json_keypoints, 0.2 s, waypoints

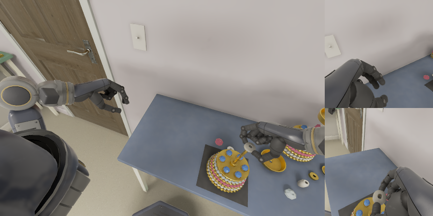R 367 -143 222, -27 33 -91, 77 64 0, 13, tips 17 27 107, 18 65 108, 6 44 65, -10 42 58, -21 41 53. L 342 262 283, 17 -54 -82, -94 17 -30, 19, tips 15 -30 124, 24 -64 125, 6 -64 125, -10 -40 66, -21 -40 59. Base. Camera 104 28 628, 60 23 -76, 36 -93 0
{"right": {"points": [399.9, -181.7, 331.2, 354.7, -153.3, 222.4, 380.3, -131.9, 222.5], "thumb": [17.5, 26.5, 106.5], "index": [17.9, 65.3, 107.7], "middle": [6.5, 44.3, 65.3], "ring": [-10.0, 42.1, 58.1], "little": [-21.3, 40.8, 52.7]}, "left": {"points": [321.2, 327.3, 381.3, 323.2, 265.6, 276.5, 360.2, 259.0, 288.5], "thumb": [15.1, -29.6, 123.9], "index": [24.2, -63.8, 125.3], "middle": [5.9, -64.2, 125.0], "ring": [-9.7, -40.3, 65.8], "little": [-20.9, -39.5, 59.1]}, "base": [0.0, 0.0, 0.000]}

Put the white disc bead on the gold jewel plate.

{"right": {"points": [399.1, -182.4, 321.7, 355.4, -152.8, 212.9, 378.0, -133.9, 213.0], "thumb": [17.0, 27.9, 105.5], "index": [18.7, 60.2, 105.7], "middle": [6.5, 44.3, 65.8], "ring": [-10.1, 42.1, 58.0], "little": [-20.9, 40.8, 53.1]}, "left": {"points": [321.1, 327.0, 381.3, 323.2, 265.2, 276.6, 360.2, 258.6, 288.7], "index": [24.2, -64.2, 125.4], "ring": [-9.7, -40.3, 65.9], "little": [-21.5, -39.5, 58.5]}, "base": [0.1, 0.0, 0.000]}
